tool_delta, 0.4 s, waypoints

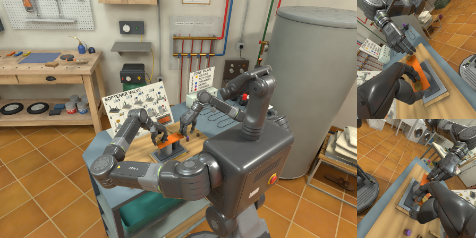R 80 767 976, 0 100 0, -80 0 -61, 29, tips 15 25 124, 24 69 125, 6 69 126, -10 40 66, -21 39 60. L -78 769 896, 0 100 0, -79 0 -61, 29, tips 15 -25 125, 24 -69 125, 6 -69 125, -10 -41 66, -22 -39 60. Base. Camera 908, 2 57 82, 100 -3 0

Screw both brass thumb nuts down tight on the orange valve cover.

R470535500500500499499t500500500i500500500m500500500r500500500l500500500 L500501500500500500499t500501500i500500500m500499500r500500500l500500500 B500500500
